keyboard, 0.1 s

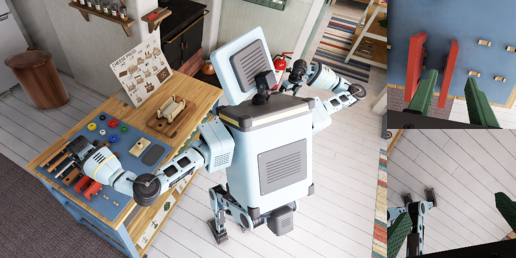R 603 953 1092, 0 100 1, 92 -1 38, 110. L -399 967 542, 1 100 0, 86 0 -51, 37. Base. Camera 1892, 3 76 65, 100 -4 0

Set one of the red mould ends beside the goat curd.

L> a4 f3 s5
